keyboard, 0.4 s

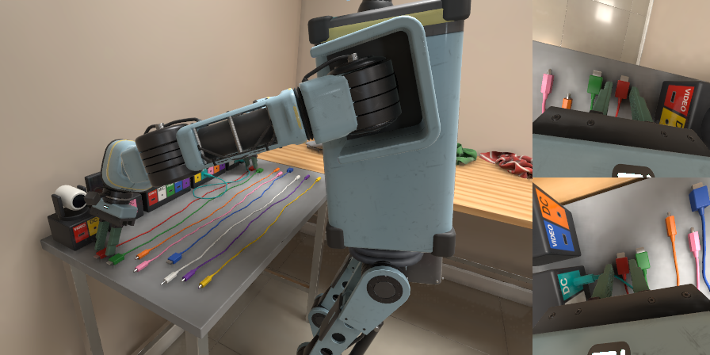R -45 491 1289, 20 91 38, 87 2 -49, 28. L -390 500 680, -21 91 -36, -87 0 50, 32. Base. Camera 1320, 1 39 92, 100 -4 0

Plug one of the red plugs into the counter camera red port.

R> f3 L> f3 s1
